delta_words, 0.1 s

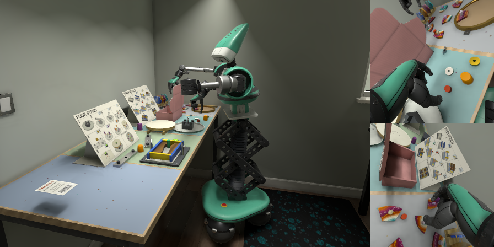R -101 374 2187, 0 100 -1, -77 -1 -64, 27, tips 16 18 124, 15 76 125, 6 44 74, -10 40 66, -22 39 60. L 94 454 1847, 1 100 0, 67 -1 -75, 40, tips 15 -9 124, 15 -84 125, 7 -43 74, -10 -41 66, -21 -39 60. Base. Camera 546, 0 29 96, 100 0 0

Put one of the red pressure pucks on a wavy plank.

R left 1 up 1t500500500i500499500m500500500r500500500l501501499 L right 6 down 29 away 6 cw 1 open 1t501500500i500500500m500500500r500500500l500500500 B500500500
